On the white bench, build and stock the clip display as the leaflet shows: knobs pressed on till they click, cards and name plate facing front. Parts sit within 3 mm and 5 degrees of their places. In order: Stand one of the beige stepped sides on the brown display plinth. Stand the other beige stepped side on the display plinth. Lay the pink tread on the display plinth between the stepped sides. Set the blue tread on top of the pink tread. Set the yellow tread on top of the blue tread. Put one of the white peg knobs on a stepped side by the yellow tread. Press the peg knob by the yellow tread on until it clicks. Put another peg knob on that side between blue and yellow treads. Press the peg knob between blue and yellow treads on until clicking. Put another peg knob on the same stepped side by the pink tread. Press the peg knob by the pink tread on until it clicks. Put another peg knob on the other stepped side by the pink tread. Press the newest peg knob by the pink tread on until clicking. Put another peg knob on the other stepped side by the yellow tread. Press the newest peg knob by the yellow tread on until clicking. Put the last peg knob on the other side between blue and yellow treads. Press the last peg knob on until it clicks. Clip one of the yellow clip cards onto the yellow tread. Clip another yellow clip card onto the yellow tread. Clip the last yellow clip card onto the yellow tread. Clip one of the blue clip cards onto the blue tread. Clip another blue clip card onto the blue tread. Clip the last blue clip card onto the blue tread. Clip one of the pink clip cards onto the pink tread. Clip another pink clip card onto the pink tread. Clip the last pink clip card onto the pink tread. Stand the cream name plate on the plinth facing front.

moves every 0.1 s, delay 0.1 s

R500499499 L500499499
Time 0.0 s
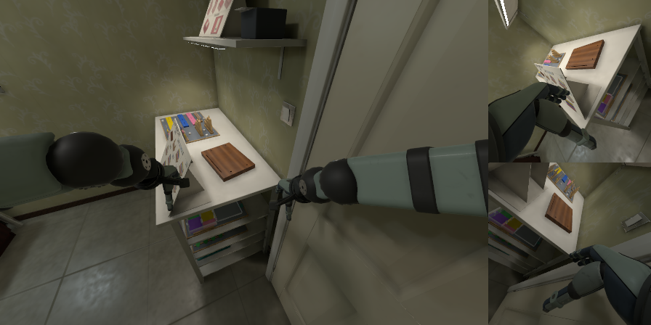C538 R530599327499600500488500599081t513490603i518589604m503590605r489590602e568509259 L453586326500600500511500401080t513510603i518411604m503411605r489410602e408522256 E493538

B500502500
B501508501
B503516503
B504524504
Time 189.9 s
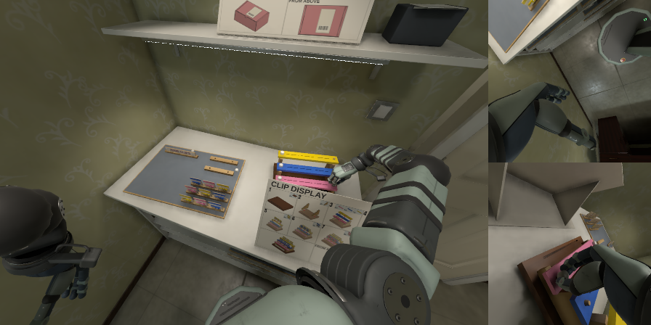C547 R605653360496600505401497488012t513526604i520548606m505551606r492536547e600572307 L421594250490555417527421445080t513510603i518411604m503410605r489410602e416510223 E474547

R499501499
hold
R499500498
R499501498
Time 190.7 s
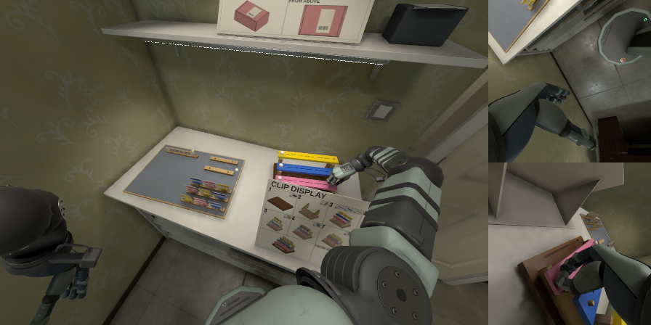C547 R605655360496600504401497488012t513526604i520548606m505551606r492536547e599574307 L421594250490555417527421445080t513510603i518411604m503410605r489410602e416510223 E474547

hold
R499499498
hold
hold
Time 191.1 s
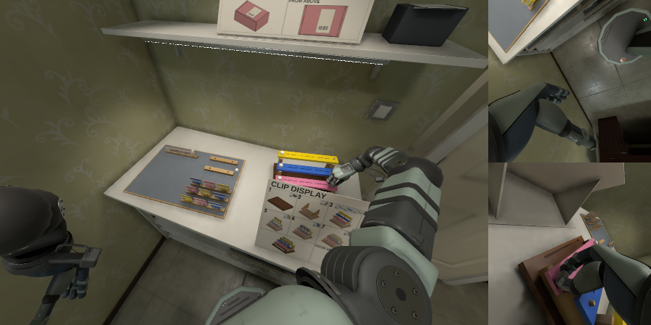C547 R605655360496600504401497488012t513526604i520548606m505551606r492536547e599575307 L421594250490555417527421445080t513510603i518411604m503410605r489410602e416510223 E474547

hold
Rt500504499i500498499m500497499
Rt500501500i500499500m500499500
Rt500499500i500501500m500501500
hold
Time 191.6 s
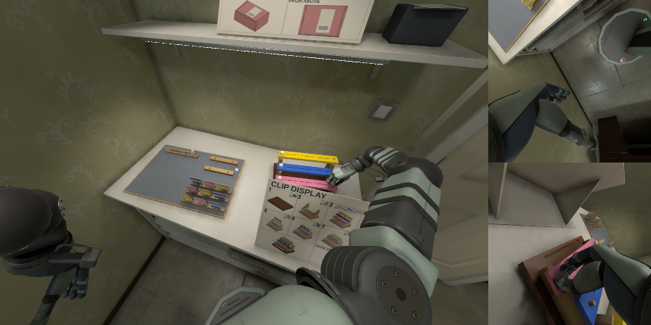C547 R605655360496600504401497488013t513524604i520549606m505552606r492536547e599575307 L421594250490555417527421445080t513510603i518411604m503410605r489410602e416510223 E474547

Rt500499500i500502500m500501500
Ri500502500m500502500
Rt500495500i500506500m500506500
Rt500495500i500508500r500499504
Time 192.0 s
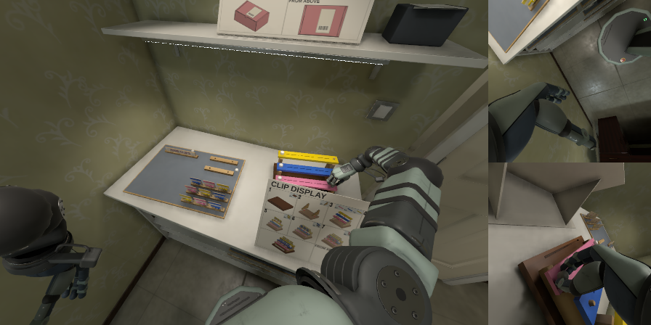C547 R605655360496600504401497488016t513523605i520551606m505554606r492536547e599575307 L421594250490555417527421445080t513510603i518411604m503410605r489410602e416510223 E474547

Rt500496500
Rt500499500r500499505
Rt500501500r500499504
Rr500499504
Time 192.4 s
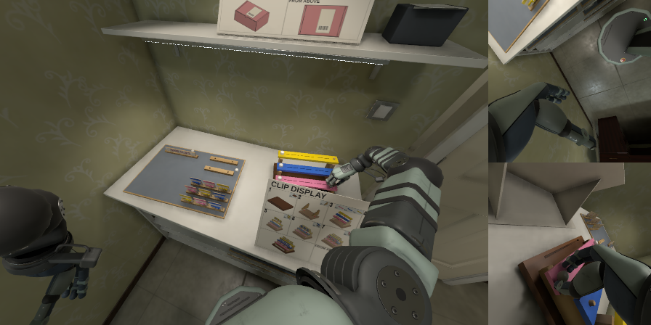C547 R605655360496600504401497488027t512519605i520558606m505559606r492534552e599575307 L421594250490555417527421445080t513510603i518411604m503410605r489410602e416510223 E474547

hold
Rt500501500
R498494498
R497487498
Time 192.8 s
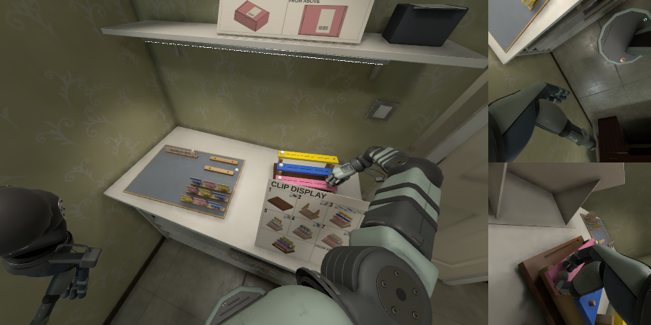C547 R605655360496600504401497488026t513520605i520558606m505559606r492534555e599574307 L421594250490555417527421445080t513510603i518411604m503410605r489410602e416510223 E474547

R493486498499500499500
R488490498497500498500
R488495498497500498500
hold
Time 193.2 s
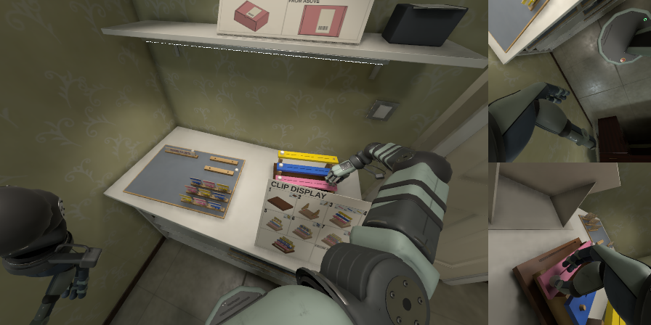C547 R601650360498600501401498488025t513521605i520558606m505559606r492534555e598568308 L421594250490555417527421445080t513510603i518411604m503410605r489410602e416510223 E474547

hold
hold
hold
hold
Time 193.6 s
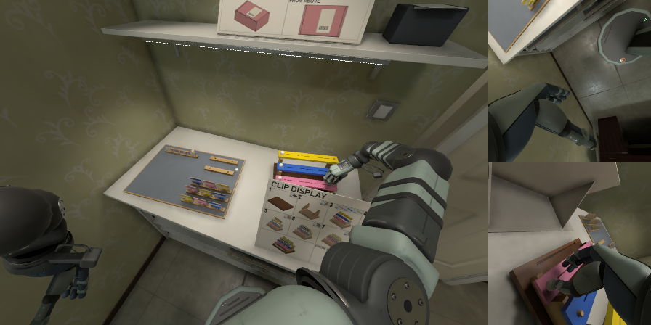C547 R601650360498600500401498488025t513521605i520558606m505559606r492534555e598568308 L421594250490555417527421445080t513510603i518411604m503410605r489410602e416510223 E474547

hold
R498501498
R497503498
R498505498
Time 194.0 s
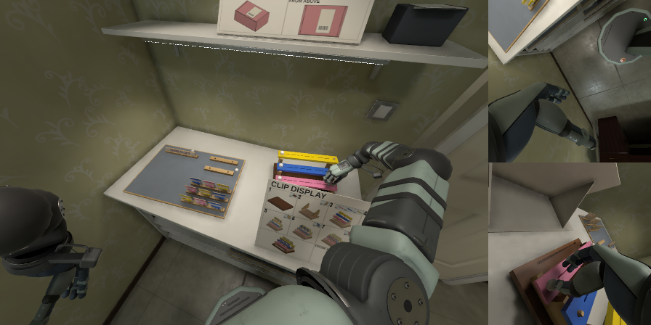C547 R600651360498600500401498488025t513521605i520558606m505559606r492534555e598568308 L421594250490555417527421445080t513510603i518411604m503410605r489410602e416510223 E474547

R499506498
R499507498
R499511498
R500514498
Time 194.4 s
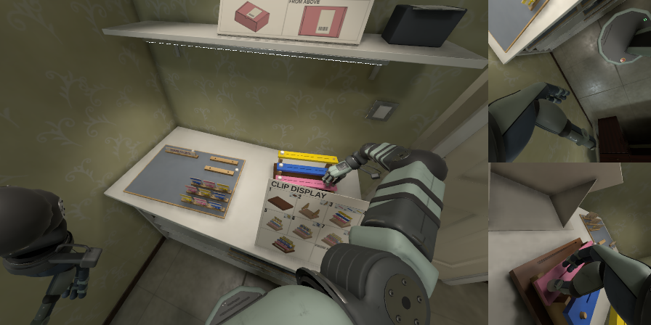C547 R600652361499600501401499488026t514520604i520558606m505559606r492534555e598571310 L421595251490555417527421445080t513510603i518411604m503410605r489410602e416510225 E474547

R500516497
Rt498501501
Rt497501501
R501510497
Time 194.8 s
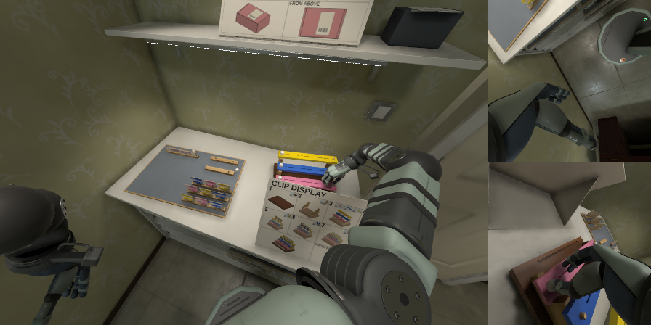C547 R601653362501600502401501488026t514520604i520558606m505559606r492534555e598571312 L422595251490555417527421444080t513510603i518411604m503410605r489410602e417510226 E474547

R501505497
R500500497t497501501
R500495496t496500501
R499493497
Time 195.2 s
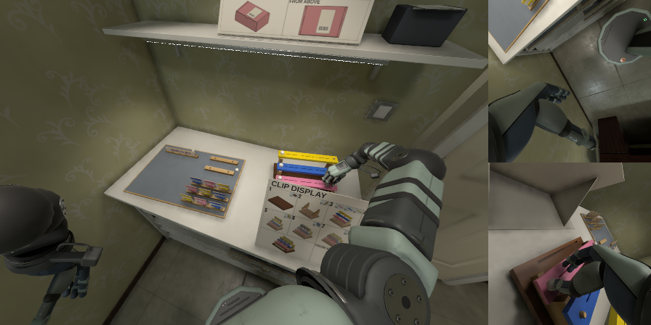C547 R600652360500600501401500488025t513521605i520558606m505559606r492534555e598569308 L421594251490555417527421445080t513510603i518411604m503410605r489410602e416510224 E474547

R499492496t499500500
R499493496t502500499
hold
hold
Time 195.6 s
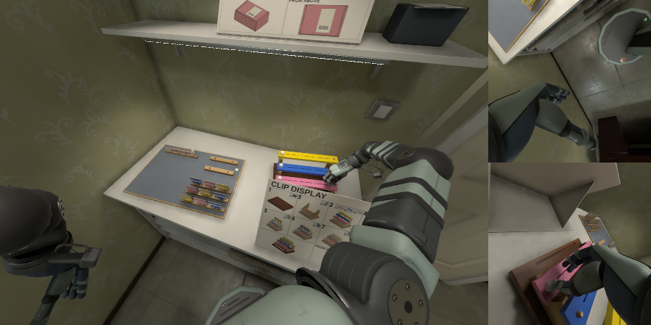C547 R600650360498600501401499488025t512521605i520558606m505559606r492534555e598567308 L421594250490555417527421445080t513510603i518411604m503410605r489410602e416510223 E474547

hold
hold
hold
hold
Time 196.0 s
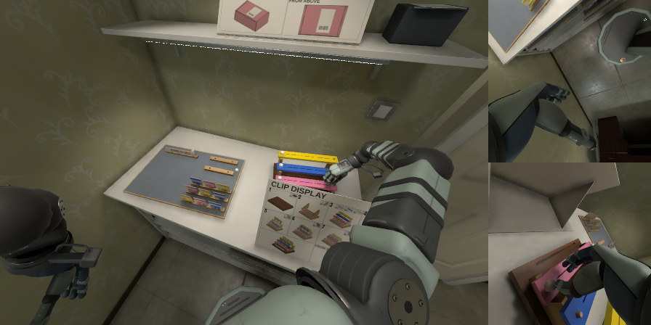C548 R600650360498600500401498488025t513521604i520558606m505559606r492534555e598567307 L421594250490555417527421445080t513510603i518411604m503410605r489410602e416510223 E474547

R493490500500501500500t500498500i500501499m500501499
R485482503500503500500t500497500i500503499m500503499
R471483508500507500500i500503500
R458489511500510500500m500502500
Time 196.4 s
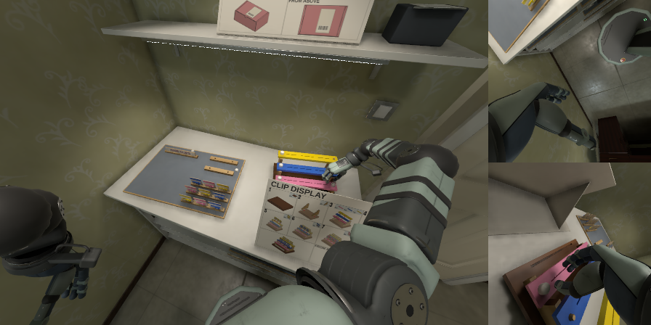C547 R595646361498600500400498491028t512519604i520560605m505560605r492534555e598562307 L421594250490555417527421445080t513510603i518411604m503410605r489410602e416510223 E474547

R452491513500511500500e497490500
R452491514500511500500e497494501
R452492514500511500500e495496504
R452492514500511500500e493497506
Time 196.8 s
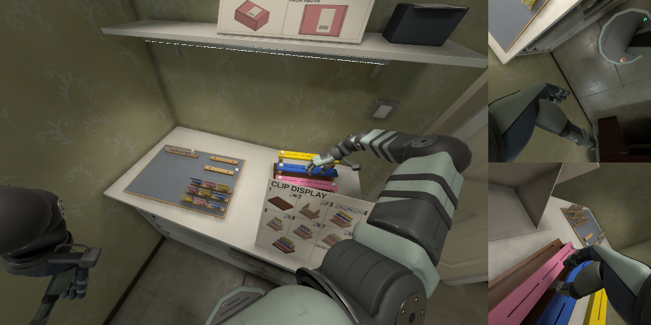C547 R575642368498600500400498508031t512518604i520561606m505561605r492534555e596557307 L421594250490555417527421445080t513510603i518411604m503410605r489410602e416510223 E474547

R451494514500511500500
R451496515501511500500
R452498515501511500500
R452499514500511500500
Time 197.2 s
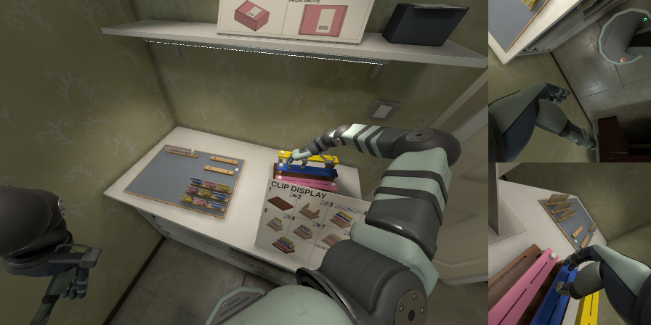C547 R554640375499600500403499525031t512518604i520561606m505561605r492534555e591556312 L421594250490555417527421445080t513510603i518411604m503410605r489410602e416510223 E474547

R451502514500512500500
R451504514501511501500
R452506514501511501500
R453508514500511500500
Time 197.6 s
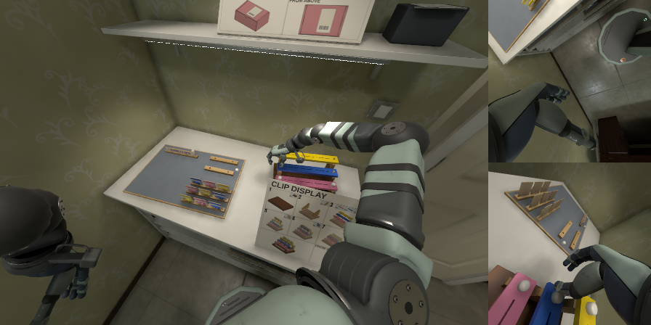C547 R532641382499600500409499541031t512518604i520561606m505561605r492534555e580557319 L421594250490555417527421445080t513510603i518411604m503410605r489410602e416510223 E474547

R452509514500511500500
R452511514501511500500
R454512514501511500500
R454512513501511500500
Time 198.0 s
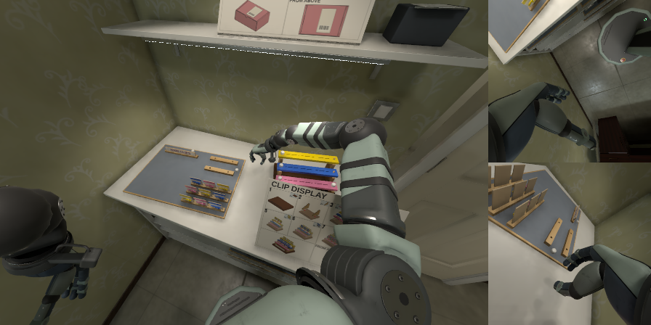C548 R511646389499600499417499556031t512518604i520561606m505561605r492534555e563562327 L421594250490555417527421445080t513510603i518411604m503410605r489410602e416510223 E474547

R453513513501511500500
R456515512500510500500
R469524508500507500500
R484531504
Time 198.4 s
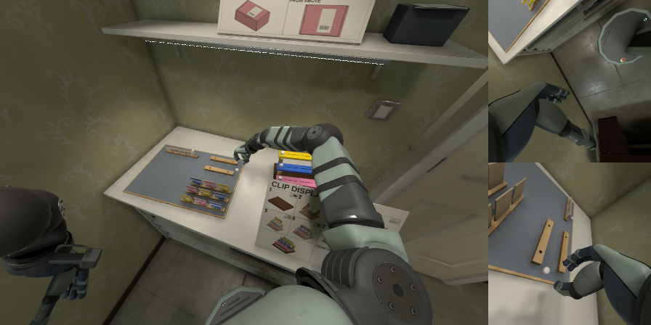C548 R492653395499600499427500568031t512518604i520561606m505561605r492534555e545571330 L422594250490555417527421445080t513510603i518411604m503410605r489410602e417510223 E474547

R494528501501501500500
R499520499
R501510498
hold
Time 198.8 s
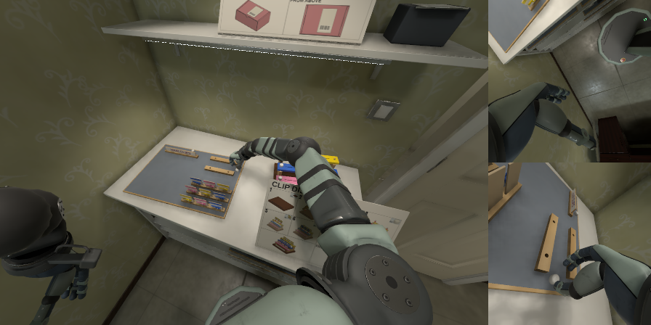C548 R489664396499600499428500570031t512518604i520561606m505561605r492534555e541579329 L422594250490555417527421445080t513510603i518411604m503410605r489410602e417510222 E474547

hold
hold
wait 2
R501499499
R502499499
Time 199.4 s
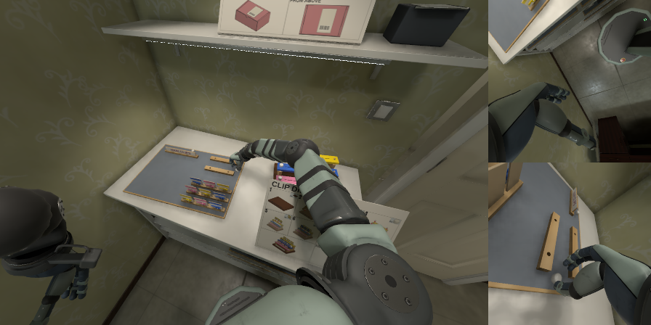C548 R489665396499600500428500570031t512518604i520561606m505561605r492534555e541579329 L422594250490555417527421445080t513510603i518411604m503410605r489410602e417510223 E474547

R502499499
hold
hold
R501505500501501501500
R501511501501502501500
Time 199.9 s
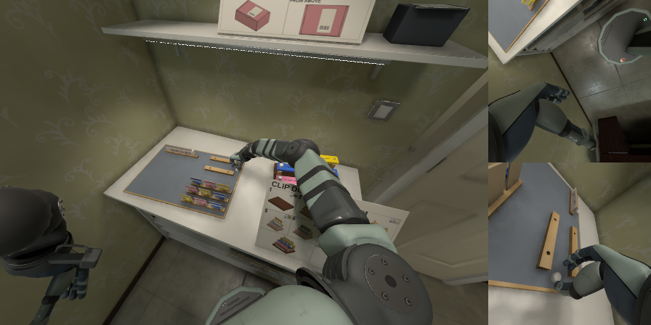C548 R490665396499600500428499570031t512518604i520561606m505561605r492534555e541580329 L422594250490555417527421445080t513510603i518411604m503410605r489410602e417510223 E474547

R501513500
R500511498
R500506498
hold
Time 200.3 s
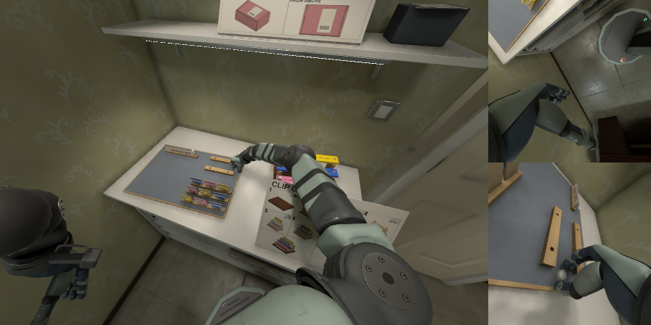C548 R490671397498600500430499571031t512518604i520561606m505561605r492534555e540584329 L422594250490555417527421445080t513510603i518411604m503410605r489410602e417510223 E474547

hold
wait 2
Rt500503500i500496500m500497500
Rt500504500i500494500m500495500
Rt500504500
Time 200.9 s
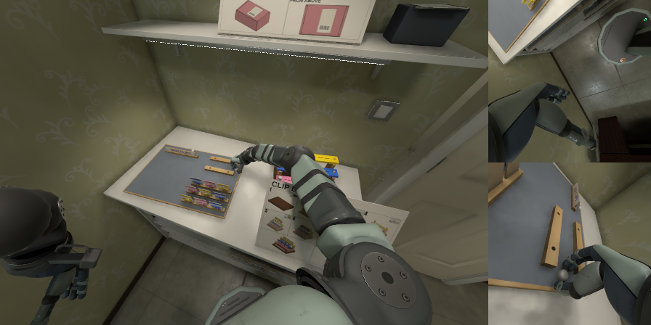C548 R490671397498600500430498571026t513520604i520558606m505559605r492534555e540584329 L422594250490555417527421445080t513510603i518411604m503410605r489410602e417510223 E474547

Rt500504500i500494500m500495500
Rt500503500i500494500m500495500
Rt500503500i500494499
Rt500503500i500494499m500495500
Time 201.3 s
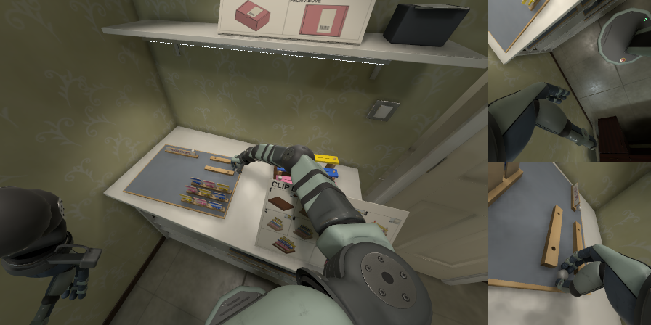C548 R490671397498600500430498571016t513524604i520551606m505553605r492534555e540584329 L422594250490555417527421445080t513510603i518411604m503410605r489410602e417510223 E474547

Rt500503500i500494500m500495500
Rt500499500i499500500m500495500
Rt500503499i499500499m500500499
Rt501508498i499498499m500499499r500500498
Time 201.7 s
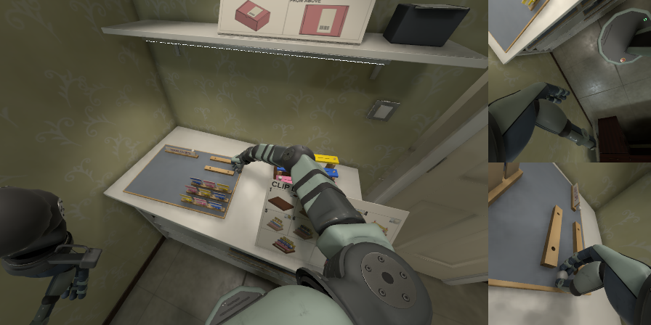C547 R490670397498600500430498571014t513523605i520549605m505550606r492534555e540584329 L422594250490555417527421445080t513510603i518411604m503410605r489410602e417510223 E474547

Rt501511498i499497499
Rt501509498i499496499m500497499r500500497
Rt500508498i499495498m500495498
Rr500500498
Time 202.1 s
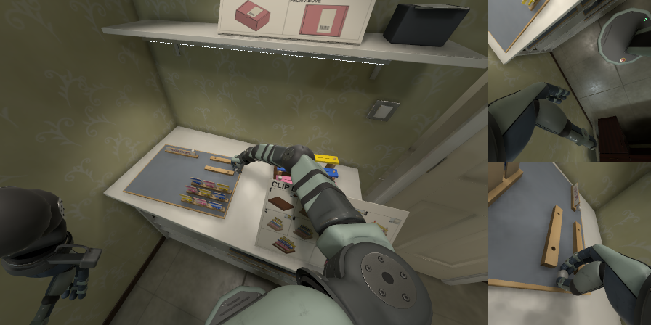C547 R490671397498600500430498571012t513526604i520550605m505551605r492534552e540584329 L422594250490555417527421445080t513510603i518411604m503410605r489410602e417510223 E474547

Rr500500498
hold
Ri499496499r500500498
R500493498
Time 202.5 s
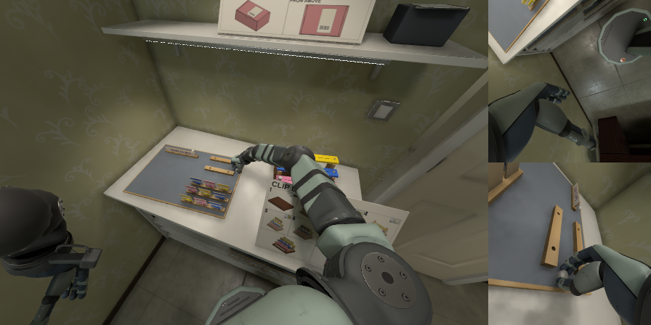C548 R490671397498600500430498571012t513525604i520549605m506551605r492534550e540584329 L422594250490555417527421445080t513510603i518411604m503410605r489410602e417510223 E474547

R501483498r500500498
R501470499e509481503
R501459499
R506452499r500501499
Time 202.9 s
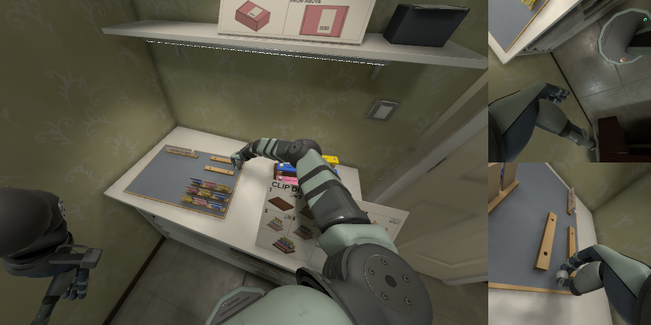C548 R490659397498600501430498571012t513525604i520549605m506551605r492534549e544575330 L422595250490555417527421445080t513510603i518411604m503410605r489410602e416510223 E474547

R513450498500501500500
R525455496
R539465496500502500500
R548475495r500501499
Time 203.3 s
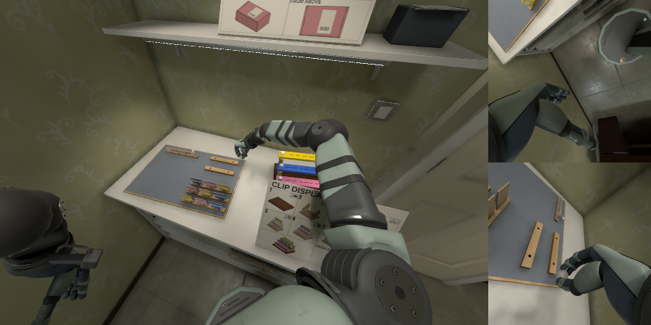C547 R501640396498600501431498572012t513525604i520549605m506551605r492535548e557560328 L422595250490555417527421445080t513510603i518411604m503410605r489410602e417510223 E474547

R551480495499502500500
R552482495
R552483495500502499500
R552483494500502499500e535495483
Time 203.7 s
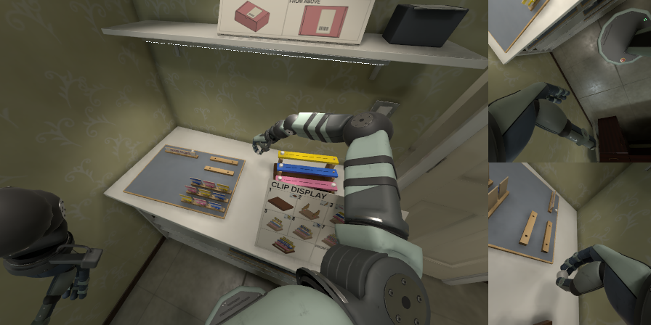C548 R523633394498600501433498574012t513525604i520549605m506551605r492536547e574554321 L421595250490555417527421445080t513510603i518411604m503410605r489410602e416510223 E474547

R552484494499502500500e534499482
R553487494499502500500e530501483
R553488495500502500500
R553491494
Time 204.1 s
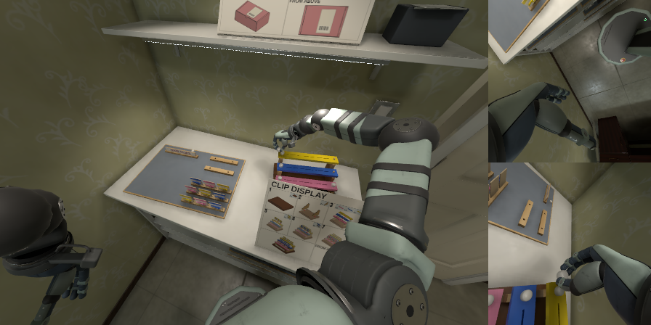C547 R547627392497600501435498576012t513525604i520549605m506551605r492536547e589554313 L421594250490555417527421445080t513510603i518411604m503410605r489410602e416510223 E474547

R552493494500502499500
R554495494
R554497494499502500500
R554500494499503500500
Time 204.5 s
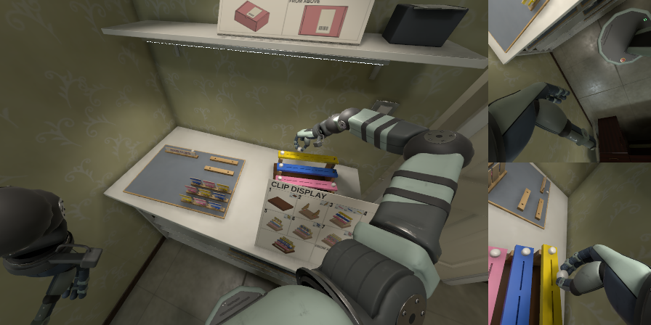C547 R570625390497600500437498578012t513525604i520549605m506551605r492536547e598556306 L421594250490555417527421445080t513510603i518411604m503410605r489410602e416510223 E474547

R554501494
R553502494500502499500
R553503494
R551503494500502500500
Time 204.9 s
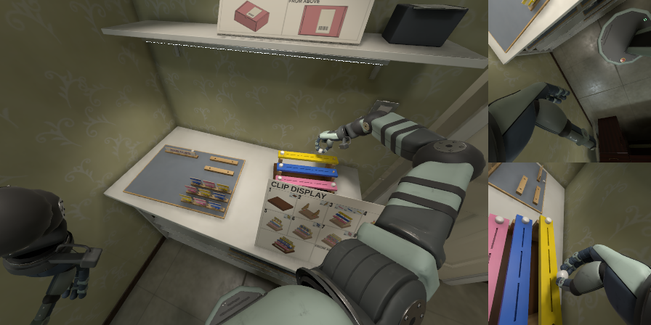C547 R594627388498600500440499580012t513525604i520549605m506551605r492536547e601560303 L421594250490555417527421445080t513510603i518411604m503410605r489410602e416510223 E474547

R548503494500502500500
R535507495
R516514497
R503514498
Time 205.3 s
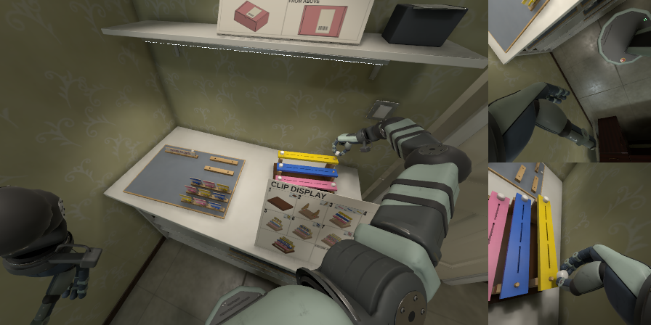C547 R610631387498600500441499581012t513525604i520549605m506551605r492536547e600564305 L421594250490555417527421445080t513510603i518411604m503410605r489410602e416510223 E474547

R498505498501501500500
hold
hold
hold
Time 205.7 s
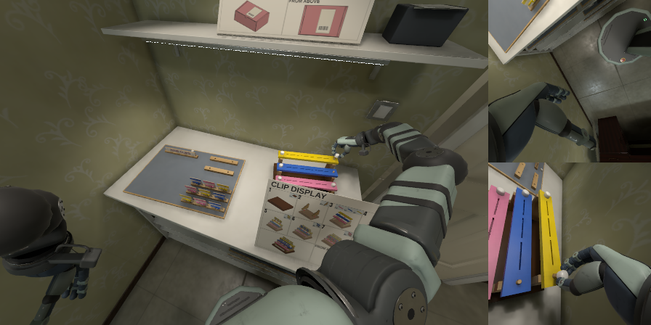C547 R610633387498600501442498581012t513525604i520549605m506551605r492536547e601565305 L421594250490555417527421445080t513510603i518411604m503410605r489410602e416510223 E474547

R500499498
hold
hold
hold
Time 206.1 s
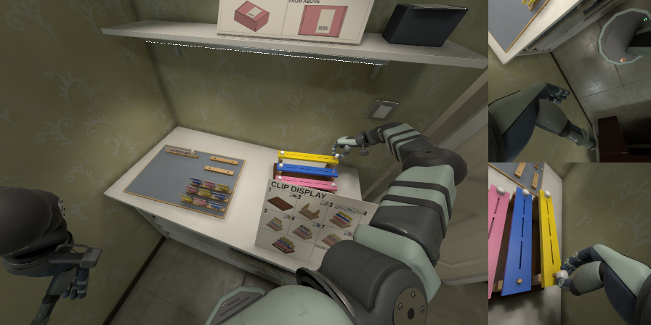C547 R610633387498600501442498581012t513525604i520549605m506551605r492536547e601565305 L421594250490555417527421445080t513510603i518411604m503410605r489410602e416510223 E474547

hold
hold
R497499497
hold
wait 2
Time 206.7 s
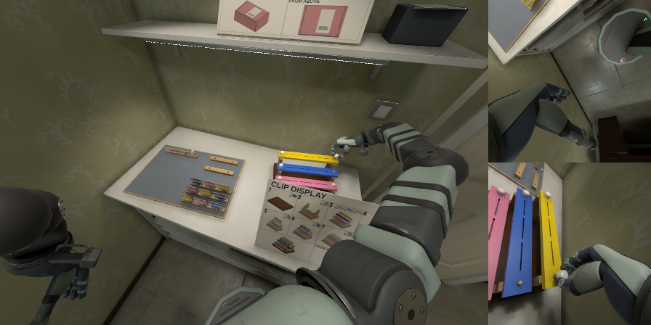C547 R609633387498600501442498581012t513525604i520549605m506551605r492536547e601565305 L421594250490555417527421445080t513510603i518411604m503410605r489410602e416510223 E474547

R497502498499500500500
R495505498
R496504498
hold
